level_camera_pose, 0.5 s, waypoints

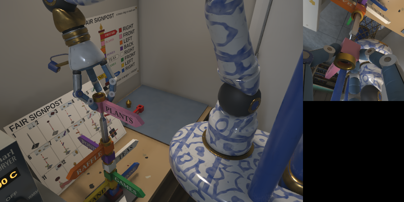R -124 306 481, 31 93 -20, 58 -2 82, 23, tips 0 -32 146, 10 9 146, -11 8 146. Base. Camera 715, 0 54 84, 100 -1 0
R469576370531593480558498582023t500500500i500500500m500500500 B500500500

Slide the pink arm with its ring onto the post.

R469587370531593481557498582009t500521492i499485496m500487497
